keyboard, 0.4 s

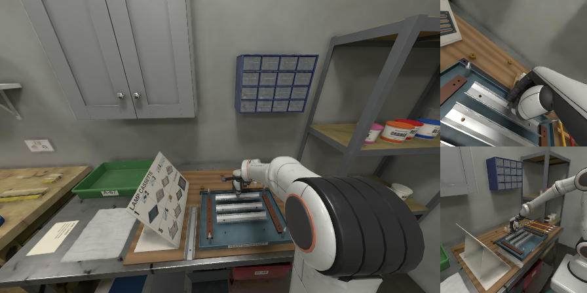R 98 615 612, 0 100 0, -6 0 100, 0, tips 21 58 176, 34 75 177, 9 76 177, -15 61 79, -31 60 72. Base. Head -5 28. Camera 680, 0 46 89, 100 0 0

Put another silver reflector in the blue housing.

> f12 w1
